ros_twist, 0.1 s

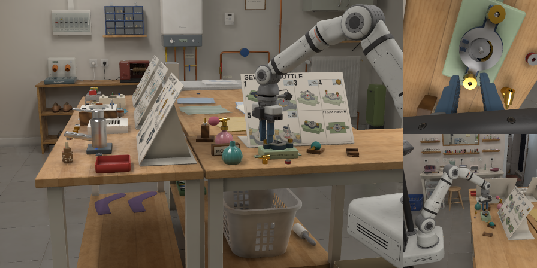R 568 263 66, 1 0 -100, -96 -26 -1, 27. Base. Camera -945 974 460, 93 -29 -22, -30 -95 0

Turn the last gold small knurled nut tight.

twist: {linear: {x: 0.001, y: -0.002, z: 0.006}, angular: {x: -0.01, y: -0.03, z: 2.25}}
gripper: {position: 0.027}
cmd_vel: {linear: {x: 0.000, y: 0.000}, angular: {z: 0.00}}
